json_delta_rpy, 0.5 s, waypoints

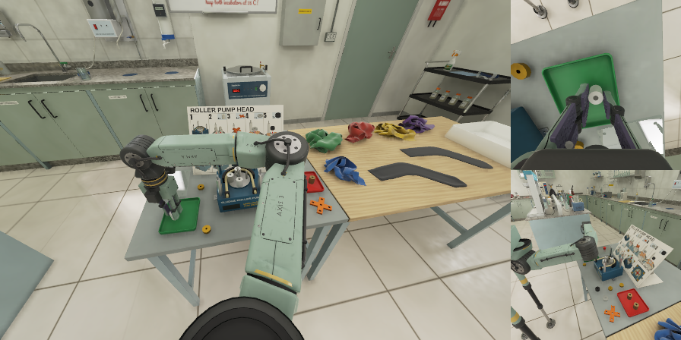R 643 206 821, -1 0 -100, 27 96 0, 23. Base. Camera 239 -15 1311, 75 -13 -65, -18 -98 0

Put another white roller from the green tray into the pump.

{"arm": {"position": {"x": -0.1, "y": -0.1, "z": -0.6}, "rotation": {"roll": 0.0, "pitch": -0.1, "yaw": 0.0}, "grip": 0.11}, "base": {"forward": -0.2, "left": -0.4, "turn_left": 0.0}}
